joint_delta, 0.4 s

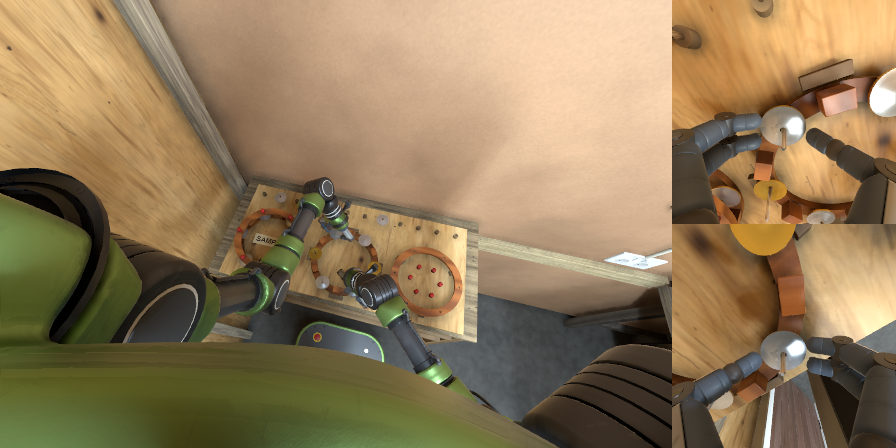R joints -42 -20 103 14 -45 158, 299 4 33, 0 0 -100, -53 -85 0, 43, tips 0 -30 129, 12 30 131, -12 30 130. L joints -6 10 73 37 -97 71, 490 115 34, 0 0 -100, -42 -91 0, 43, tips 0 30 129, 12 -30 130, -12 -29 130. Torso joints 816. Base. Camera 93 15 941, 43 11 -90, 24 -97 0

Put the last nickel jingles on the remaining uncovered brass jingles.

R534509581510404483501t500500500i500499500m500499500 L522495593508423545501t500500500i500501500m500500500 B500500500
